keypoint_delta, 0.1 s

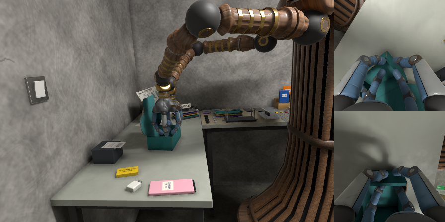R 11 381 1250, 1 100 0, 49 -1 -87, 23, tips 0 -17 179, 26 0 179, -1 25 179, -23 0 179. L -24 332 1034, 0 100 0, -13 0 -99, 36, tips 0 28 179, 27 0 179, 1 -28 179, -28 0 179. Base. Camera 1236, -2 21 98, 100 8 0

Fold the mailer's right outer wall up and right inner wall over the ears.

R501510500499499496497500505t500505500i500500500m501501500r500500500 L500500500500500504499500495t500500501i500500500m500500500r500500500 B500500500
